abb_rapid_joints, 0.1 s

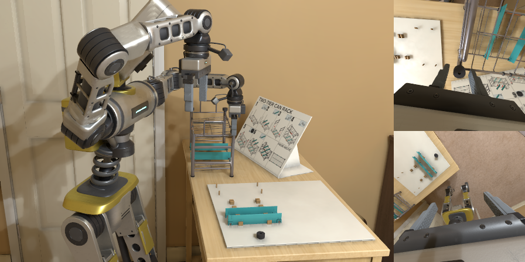R joints 147 30 -105 100 -40 98 -114, 326 -102 476, 0 0 -100, 0 -100 0, 110. L joints 98 101 -95 110 -91 93 -156, 302 493 211, 1 0 -100, -26 97 0, 46. Torso joints 455. Base. Camera 656 -1127 742, -29 91 -31, 95 31 1
T_ROB_R: MoveAbsJ [146.7,30.3,-105.0,99.6,-40.2,98.1,-113.7], vmax, fine, tool0;
T_ROB_R: g_MoveTo 110.0;
T_ROB_L: MoveAbsJ [98.3,101.0,-94.9,109.9,-90.5,93.0,-156.3], vmax, fine, tool0;
T_ROB_L: g_MoveTo 46.1;
Set_torso [455.2];
Set_base [0.0,0.0,0.0];

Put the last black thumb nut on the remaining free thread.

T_ROB_L: MoveAbsJ [99.1,100.7,-92.5,109.9,-89.6,96.0,-155.8], vmax, fine, tool0;
